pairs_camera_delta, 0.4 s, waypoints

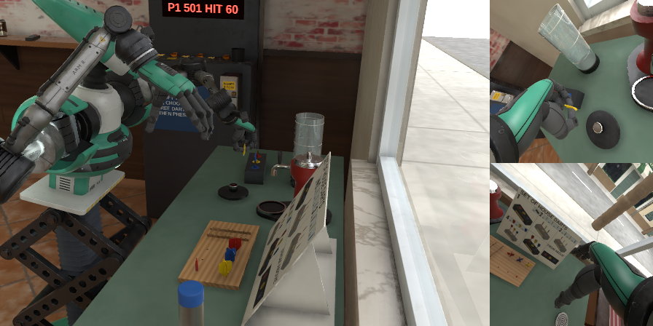R -131 -67 893, -2 93 36, 99 8 -14, 96, tips 15 -12 123, 21 106 124, 4 106 125, -13 107 122, -28 104 102. L -4 -36 1522, -7 90 44, -76 24 -61, 0, tips 17 -36 106, 19 -54 108, 7 -45 64, -10 -42 57, -22 -41 52. Base. Camera 669, 2 -93 -36

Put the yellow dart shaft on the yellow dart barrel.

R: position x=+0 y=+1 z=+0 thumb thumb_x=+0 thumb_y=+0 thumb_z=+0 | L: position x=+37 y=-37 z=+159 rotation rx=+1.7 ry=-23.7 rz=-9.9 thumb thumb_x=+0 thumb_y=-3 thumb_z=-1 index index_x=+0 index_y=+3 index_z=-2 ring ring_x=+0 ring_y=+0 ring_z=+0 little little_x=+1 little_y=+1 little_z=+1 | base forward=+0 left=+0 turn_left=+0.0
